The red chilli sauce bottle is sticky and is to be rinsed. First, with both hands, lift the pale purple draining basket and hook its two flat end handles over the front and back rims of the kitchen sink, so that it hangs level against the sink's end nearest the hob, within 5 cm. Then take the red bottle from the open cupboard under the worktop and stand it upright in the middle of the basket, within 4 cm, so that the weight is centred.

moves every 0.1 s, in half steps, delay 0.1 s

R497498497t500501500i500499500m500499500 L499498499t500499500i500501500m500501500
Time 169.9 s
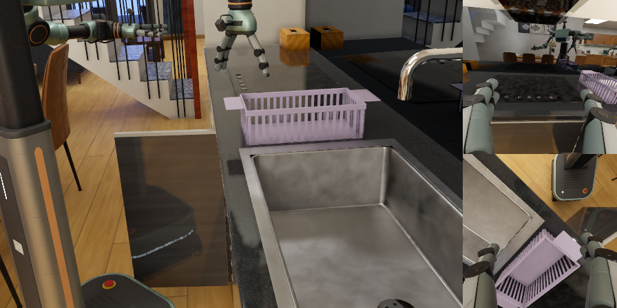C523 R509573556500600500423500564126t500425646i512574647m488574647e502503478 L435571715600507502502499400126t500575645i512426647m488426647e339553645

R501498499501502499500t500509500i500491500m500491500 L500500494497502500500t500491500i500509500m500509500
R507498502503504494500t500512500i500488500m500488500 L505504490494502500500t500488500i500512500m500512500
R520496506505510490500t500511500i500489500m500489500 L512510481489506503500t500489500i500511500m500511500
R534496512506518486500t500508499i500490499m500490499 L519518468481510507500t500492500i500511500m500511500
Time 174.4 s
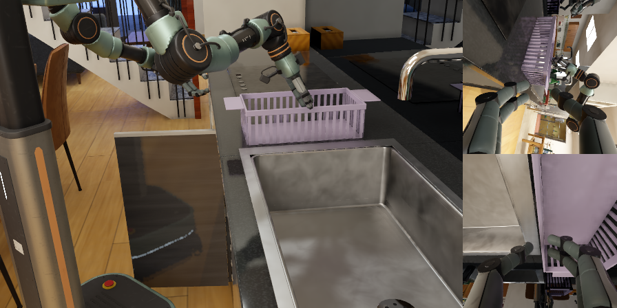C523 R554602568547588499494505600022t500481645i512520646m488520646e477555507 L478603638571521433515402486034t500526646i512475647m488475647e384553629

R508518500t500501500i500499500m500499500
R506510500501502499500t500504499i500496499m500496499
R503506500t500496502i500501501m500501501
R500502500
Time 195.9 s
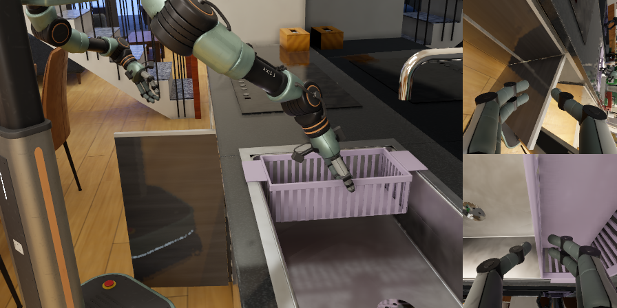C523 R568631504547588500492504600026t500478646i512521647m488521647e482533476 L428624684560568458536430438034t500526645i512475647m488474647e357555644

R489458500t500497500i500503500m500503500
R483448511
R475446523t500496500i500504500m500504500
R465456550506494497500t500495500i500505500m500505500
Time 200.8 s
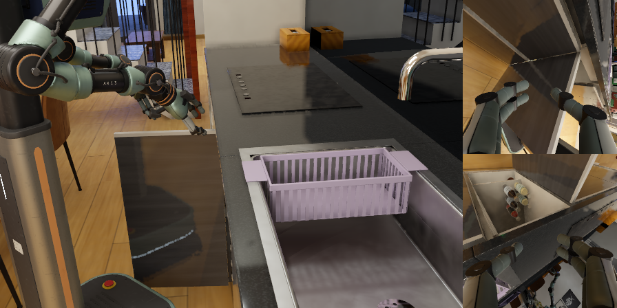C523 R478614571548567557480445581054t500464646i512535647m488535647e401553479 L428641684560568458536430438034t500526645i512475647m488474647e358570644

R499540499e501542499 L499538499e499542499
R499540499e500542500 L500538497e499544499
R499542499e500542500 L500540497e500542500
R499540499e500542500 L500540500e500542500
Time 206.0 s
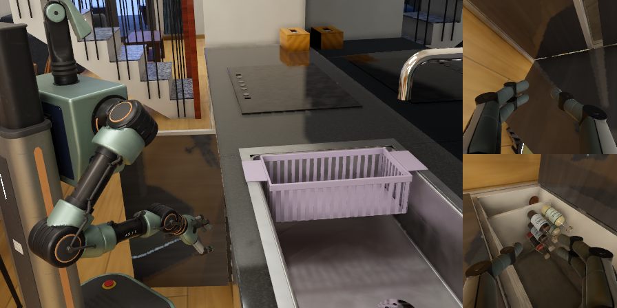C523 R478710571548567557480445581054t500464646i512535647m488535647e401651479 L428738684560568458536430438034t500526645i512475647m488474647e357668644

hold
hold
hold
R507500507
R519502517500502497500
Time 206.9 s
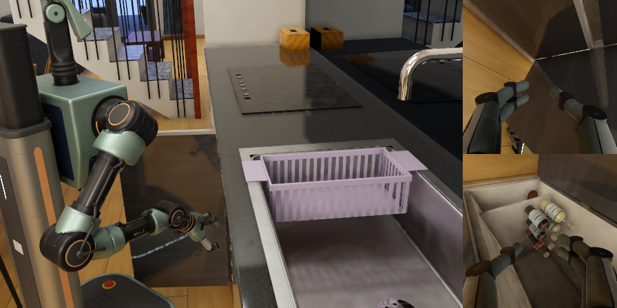C523 R486711578551566555481446582054t500464646i512535647m488535647e405660486 L428738684560568458536430438034t500526645i512475647m488474647e357669644

R589502562490510493500
R590500560487510493500
R590500558486510491500
R591500555486512491500
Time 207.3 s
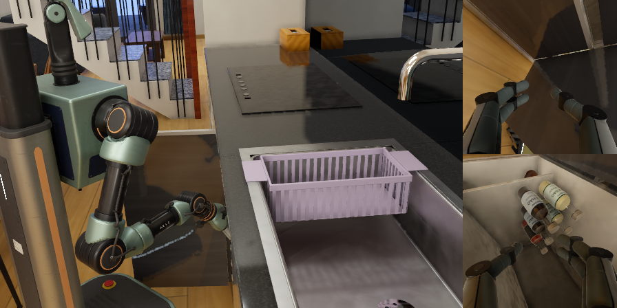C523 R505712591558567547484453587055t500464646i512535647m488535647e419673503 L428738684560568458536430438034t500526645i512475647m488474647e357669644

R593500555483512494500
R593500552482512495500
R593500549477514497500
R591502546473514498500
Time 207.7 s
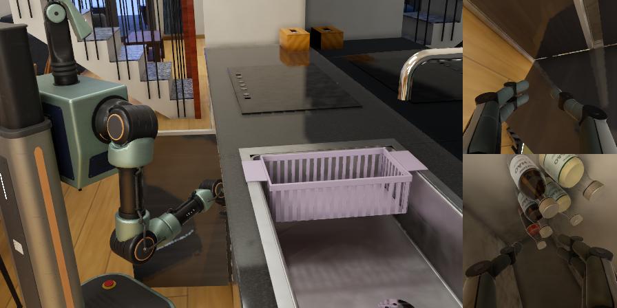C523 R524713602565568534490464593055t500464646i512535647m488535647e435680522 L428738684560568458536430438034t500526645i512475647m488474647e357669644

R581506542473516501500
R574510535473518504500
R560514526474518508500
R545516518477516508500
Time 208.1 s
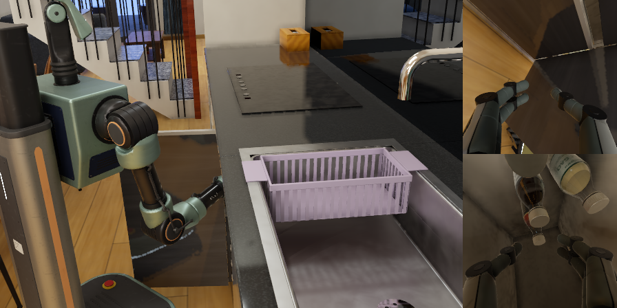C523 R542715611567573512501483598055t500464646i512536647m488535647e452678543 L428738684560568458536430438034t500526645i512475647m488474647e357669644

R535518514481516507500
R527520511484514504500
R518514505491510503500
R510508502496506501500
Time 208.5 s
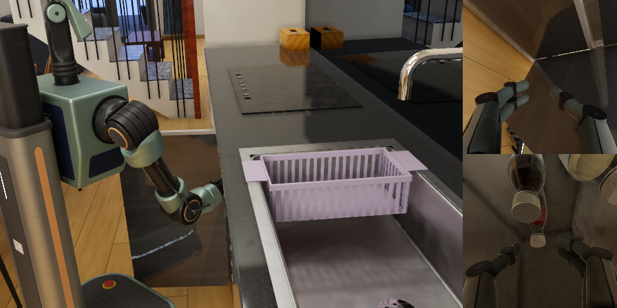C523 R551719614564576494513497599055t500464646i512536647m488535647e462671556 L428738684560568458536430438034t500526645i512475647m488474647e356669644

hold
hold
hold
R501500499500502500500
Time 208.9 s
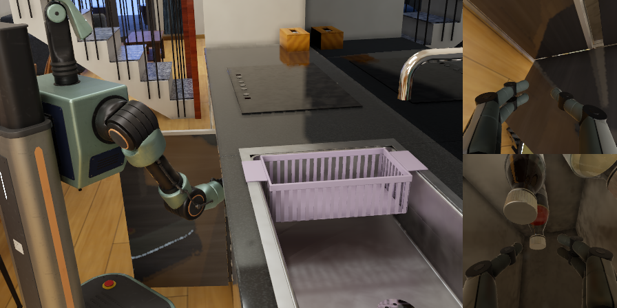C523 R552720614563577490516500599055t500464646i512536647m488535647e464670558 L428738684560568458536430438034t500526645i512475647m488474647e356669644

R503504497499506499500t500501500i500499500m500499500
R504506496500514497500
R507510496500518497500t500503500i500497500m500498500
R513518493499520499500t500504499m500497499
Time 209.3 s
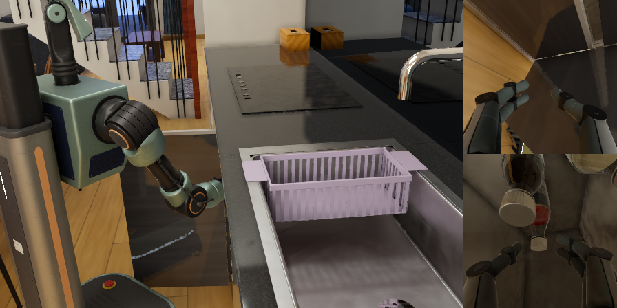C523 R553721613563576486523500597053t500464646i512535647m488534647e465668560 L428738684560568458536430438034t500526645i512475647m488474647e356669644

R517524492500518500500t500503500i500497500m500497500
R517522492500512500500t500504499i500497499m500496499
R514518492t500501500i500498500m500499500
R509510495
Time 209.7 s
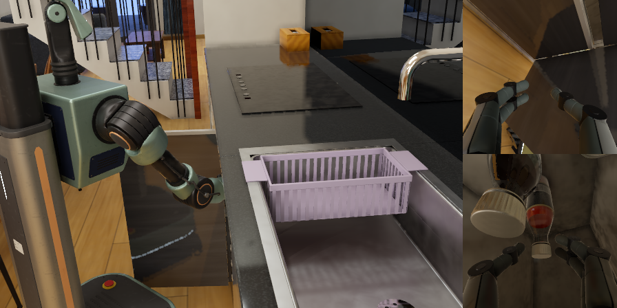C523 R556726612562576478533500595046t500468645i512532646m488531646e470664564 L428738684560568458536430438034t500526645i512475647m488474647e356669644

R506504497
hold
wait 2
Rt500504500i500495500m500495500
hold
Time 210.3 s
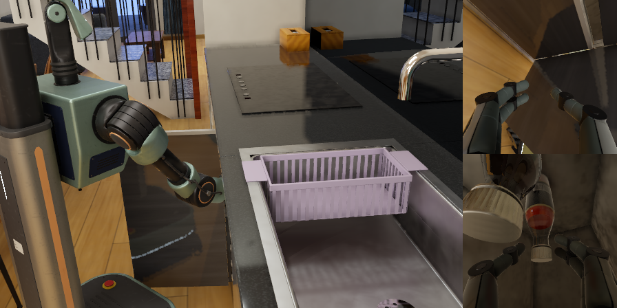C523 R557727612562576479533500595046t500468645i512531647m488531646e472663565 L428738684560568458536430438034t500526645i512475647m488474647e356669644

Rt500504500i500495500 L500498500
Rt500504500i500495500m500495500
Rt500504500i500495500m500495500
Rt500504500i500495500
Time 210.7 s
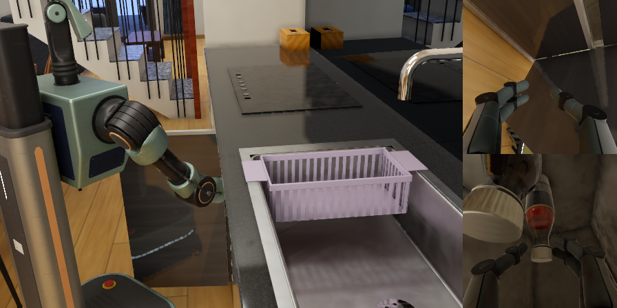C523 R557727612562576479533500595035t500473645i512525647m488526646e472663565 L428738684560568458536430438034t500526645i512475647m488474647e357669644

Rt500504500i500495500m500501500
Rt500504500i500495500m500501500
Rt500504500i500495500
Rt500504500i500495500
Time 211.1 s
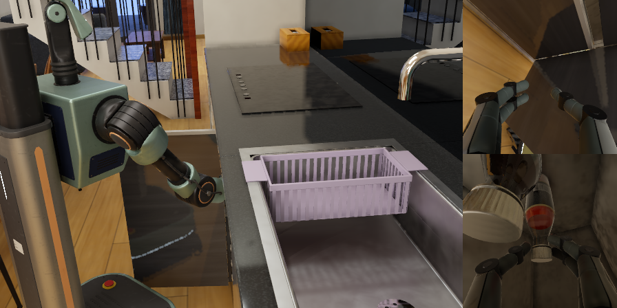C523 R557727612562576479533500595027t500478645i512519647m488525647e472663565 L428738684560568458536430438034t500526645i512475647m488474647e357669644

Rt500504501i500500499
Rt500503499i500496498m500496499
Rt500512495i500489496m500489497
Rt500519491i500482494m500483495
Rt500521490i500482493m500483494
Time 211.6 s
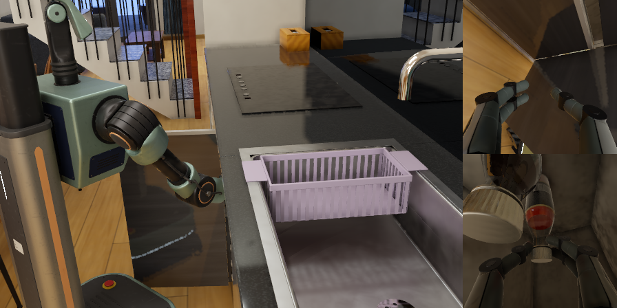C523 R557728612562576479533500595021t500482645i512517646m488523646e472663565 L428738684560568458536430438034t500526645i512475647m488474647e357669644

Rt500521490i500482493m500482494
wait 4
R501494499
hold
hold
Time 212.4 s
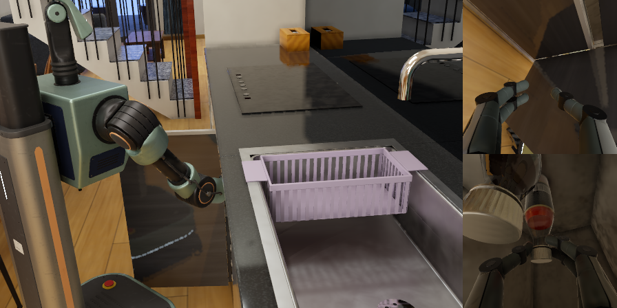C523 R558728612562576479533500595019t500482645i512516646m488522646e472663565 L428738684560568458536430438034t500526645i512475647m488474647e357669644

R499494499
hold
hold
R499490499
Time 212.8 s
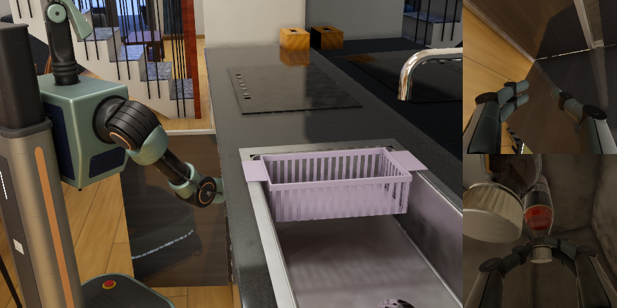C523 R558728612562576479533500595019t500483644i512516646m488522646e472663565 L428738684560568458536430438034t500526645i512475647m488474647e357669644

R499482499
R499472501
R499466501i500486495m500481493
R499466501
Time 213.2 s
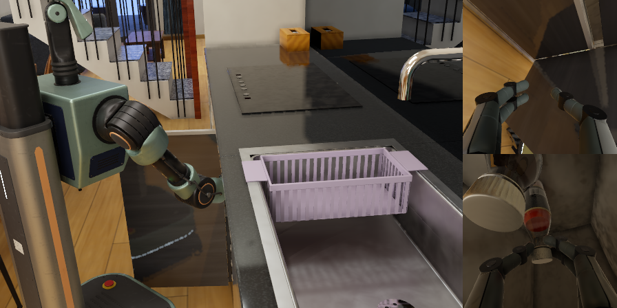C523 R558724612562576479533500595017t500484644i512513645m488523646e471664564 L428738684560568458536430438034t500526645i512475647m488474647e357669644

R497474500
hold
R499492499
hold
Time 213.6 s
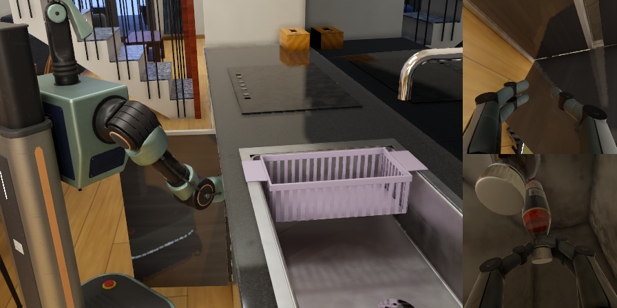C523 R557721612562576479533500595017t500484644i512513646m488522646e471664564 L428738684560568458536430438034t500526645i512475647m488474647e357669644

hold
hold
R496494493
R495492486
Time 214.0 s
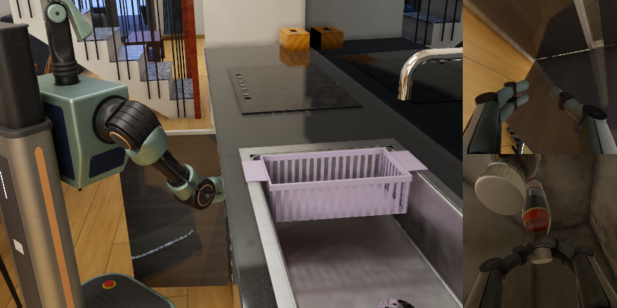C523 R557721612562576479533500595017t500484644i512513646m488522646e471664564 L428738684560568458536430438034t500526645i512475647m488474647e357669644

R491488470500498497500
R486484459500496497500
R475484447499492499500
R469482444499490499500
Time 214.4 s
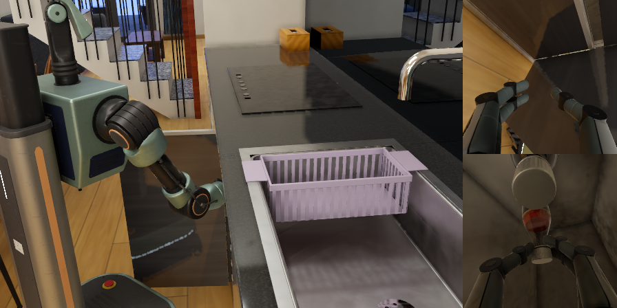C523 R555719605563575480530500595017t500484644i512513646m488522646e468669558 L428738684560568458536430438034t500526645i512475647m488474647e357669644

R460484444499486499500
R452486446499484499500
R438490449500478500500
R429490454500472500500
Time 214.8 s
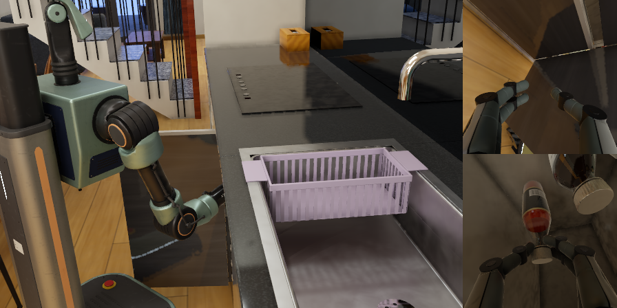C523 R546717594565575487520500598017t500484644i512513646m488522646e458676543 L428738684560568458536430438034t500526645i512475647m488474647e357669644

R427490464500468500500
R426490471500464500500
R428490480500464500500i500488495m500480492
R430490484499464499500
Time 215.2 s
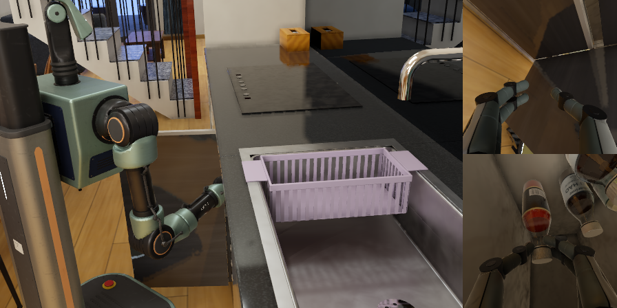C523 R531716587565576503495500600017t500484644i512513646m488522646e444680526 L428738684560568458536430438034t500526645i512475647m488474647e357669644

R432490490499464499500
R432490493500464500500
R435488495500464500500
R436488497500462500500
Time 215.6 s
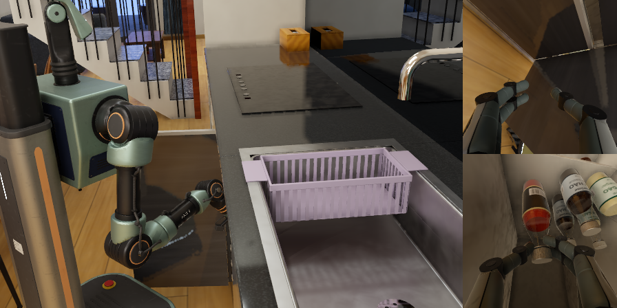C523 R517715585562576520469500595017t500484644i512513646m488522646e431678514 L428738684560568458536430438034t500526645i512475647m488474647e357669644

R438490498500464500500
R436490500500462500500
R439488500501464499500
R439488500501464499500
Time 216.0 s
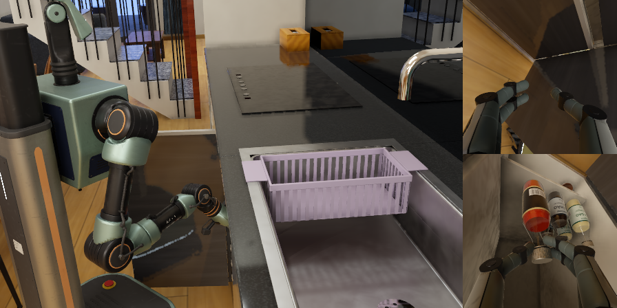C523 R504713586555576536445500583017t500484644i512513646m488522646e421675506 L428738684560568458536430438034t500526645i512475647m488474647e357669644

R441488501500464500500
R441488501500462500500
R441490501500462500500
R441490501500462500500
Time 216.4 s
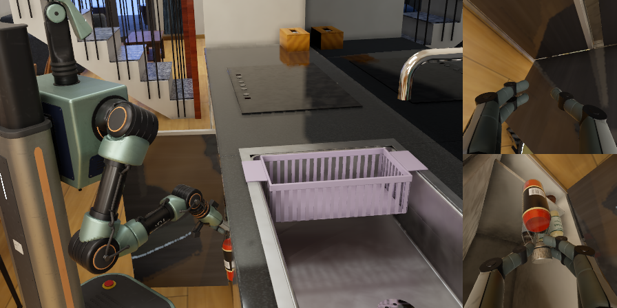C523 R491712586543576549425501566017t500484644i512513646m488522646e414670499 L428738684560568458536430438034t500526645i512475647m488474647e357669644

R443490501503464500500
R442490503503462500500
R441492501500462500500
R442492500500464500500
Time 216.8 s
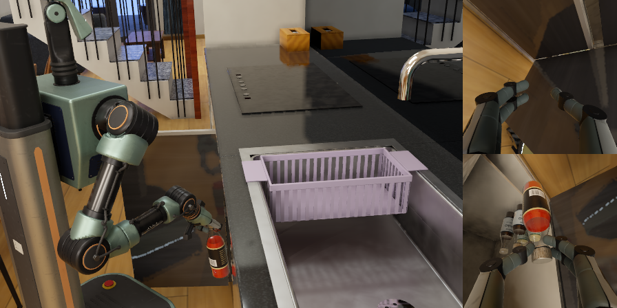C523 R478710587528576559410500543017t500484644i512513646m488522646e410666493 L428738684560568458536430438034t500526645i512475647m488474647e357669644

R448492500501466501500
R452492499501468501500
R466494499501478501500
R477494499500486500500
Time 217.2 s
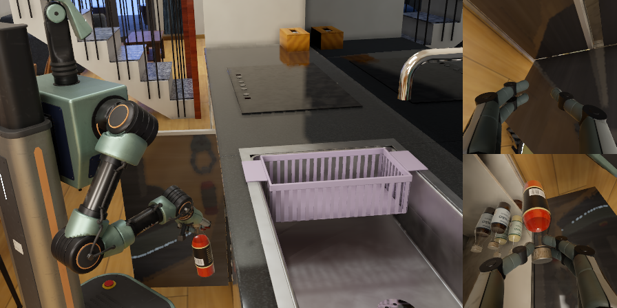C523 R468709587514576564402500521017t500484644i512513646m488522646e408663490 L428738684560568458536430438034t500526645i512475647m488474647e357669644

hold
R496494498503498500500
hold
hold
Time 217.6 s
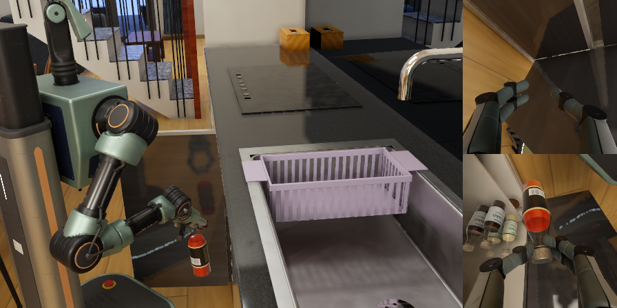C523 R465709587511575565401499517017t500484644i512513646m488522646e407663490 L428738684560568458536430438034t500526645i512475647m488474647e357669644

hold
hold
R500498500
R500500500
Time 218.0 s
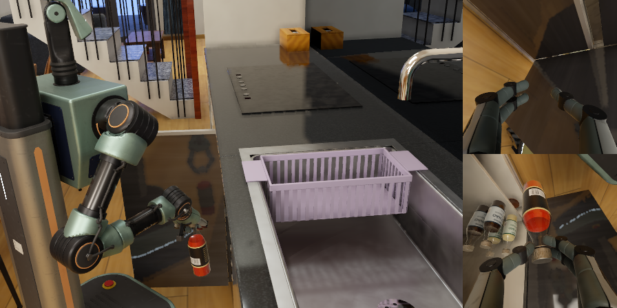C523 R465709587511575565401499517017t500484644i512513646m488522646e407663489 L428738684560568458536430438034t500526645i512475647m488474647e357669644

hold
hold
hold
R500492497 L499496499
R500486497e501492499 L499490499e500492500
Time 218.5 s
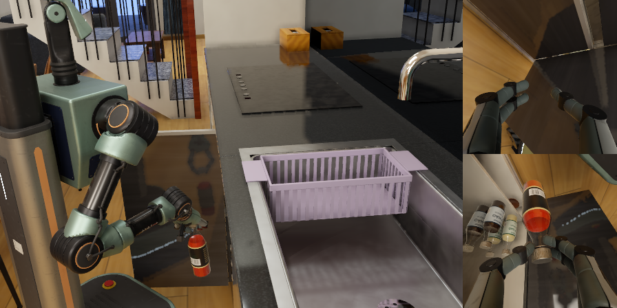C523 R466710588511575565402499517017t500484644i512513646m488522646e407663490 L428738684560568458536430438034t500526645i512475647m488474647e357669644

R499478499e500482500 L500480500e500482500
R500470500t500519491i500489496m500479491e499472501 L500470500e501470501
R500460500e500462500 L500462500e501462501
R499452499e500456500 L499454499e500458500
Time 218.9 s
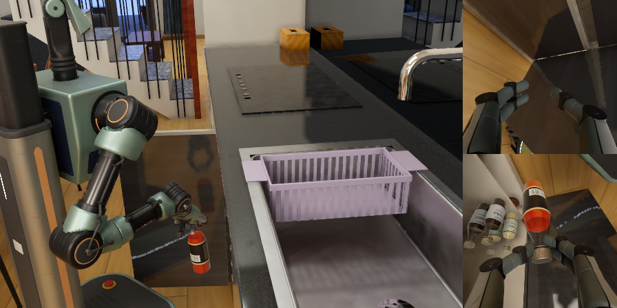C523 R466704588511575565402499517017t500484644i512513646m488522646e407658490 L428732684560568458536430438034t500526645i512475647m488474647e357663644

R499444499e499456499 L500446497e497458497
R500442497e501456499 L500444497e494458497
R500446497e501456499 L500448500e497458500
R499456499e501458499 L500456500e501456501
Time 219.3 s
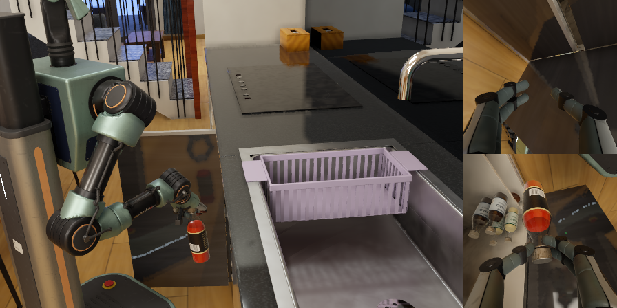C523 R466694588511575565402499517017t500484644i512513646m488522646e407651490 L428723684560568458536430438034t500526645i512475647m488474647e356657643

R499456499e500456500 L500458500e501456501
R499454499e500458500 L499456499e500458500
R500454497e501458499 L499456499e500458500
R500454497e501456499 L499454499e500458500
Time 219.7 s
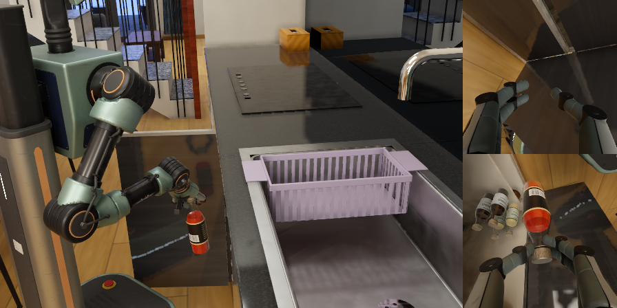C523 R466686588511575565401499517017t500484644i512513646m488522646e407642490 L428714684560568458536430438034t500526645i512475647m488474647e356648643

R499456499e501458499 L500458500e501456501
R499454499e500458500 L500456500e501458501
R499454499e500458500 L499456499e500458500
R500454497e500456500 L499456499e500458500
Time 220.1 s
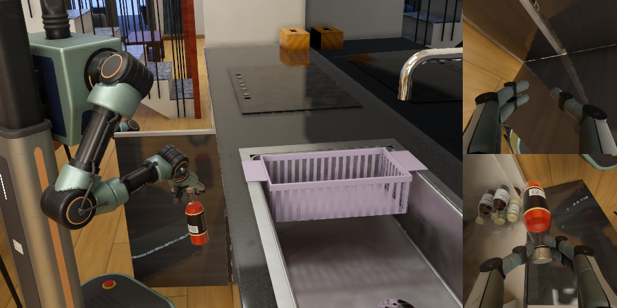C523 R466677588511575565401499517017t500484644i512513646m488522646e407633490 L428705684560568458536430438034t500526645i512475647m488474647e356639643

R500454497e501456499 L499456499e500458500
R499454499e501456499 L501456499e501456501
R499454499e500458500 L500456497e501456501
R499454499e500456500 L499456499e501456501
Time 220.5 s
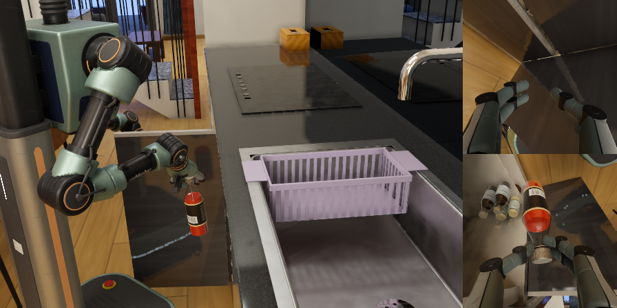C523 R466668588511575565401499517017t500484644i512513646m488522646e407624490 L428696684560568458536430438034t500526645i512475647m488474647e356630643

R500454497e501456499 L499456499e501456501
R499450499e501456499 L500452500e500456500
R499454499e500458500 L500456500e501458501
R499454499e500458500 L499456499e500458500
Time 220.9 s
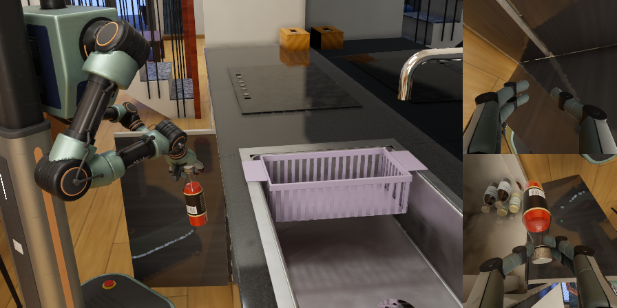C523 R466659588511575565401499517017t500484644i512513646m488522646e407615490 L428687684560568458536430438034t500526645i512475647m488474647e356621643

R500454497e501456499 L499456499e500458500
R500454497e501456499 L499456499e501456501
R499456496e501456499 L499456499e501456501
R497460497e500458500 L499462499e504456502
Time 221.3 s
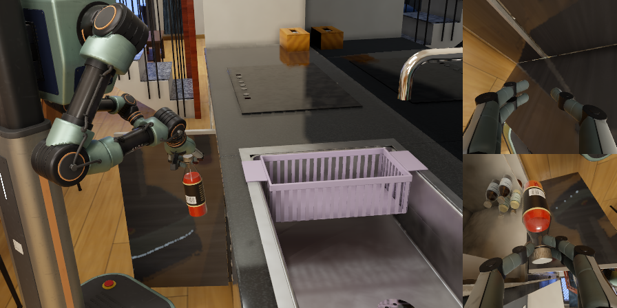C523 R466649588511575565402499517017t500484644i512513646m488522646e407604490 L428677684560568458536430438034t500526645i512475647m488474647e356610643

R499466499e500460500 L500468497e507456504
R499474499e501472501 L501478499e506468503
Re500488500 L499488499e503486500
L499494499
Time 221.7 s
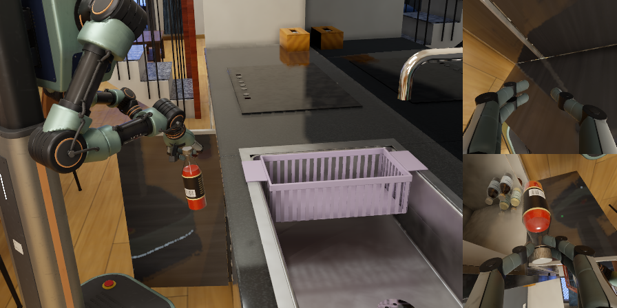C523 R466645588511575565401499517017t500484644i512513646m488522646e407598490 L428673684560568458536430438034t500526645i512475647m488474647e357604644

L499496499
hold
hold
hold
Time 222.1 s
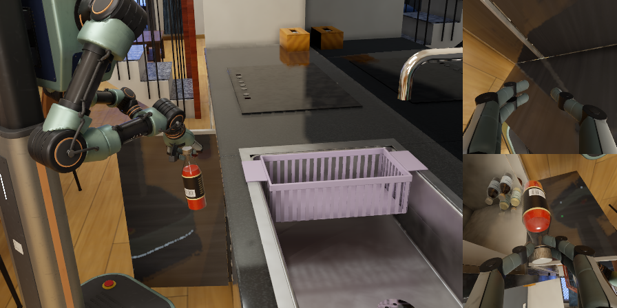C523 R466645588511575565402499517017t500484644i512513646m488522646e407598490 L428673684560568458536430438034t500526645i512475647m488474647e357604644

R500492497 L499494499
R500484497e501490499 L499486499e500490500
R499474499e500480500 L499478499e501478501
R499466499e499468501 L499468499e501468501
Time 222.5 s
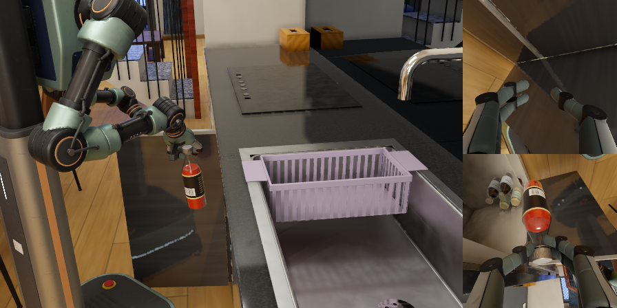C523 R466643588511575565402499517017t500484644i512513646m488522646e407597489 L428671684560568458536430438034t500526645i512475647m488474647e357603644

R499458499t500519492i500490497m500478491e500462500 L500460497e501462501
R500450497e501458499 L499452499e500458500
R500442497e501456499 L499444499e496458498
R499444499e500458500 L499446499e496458498
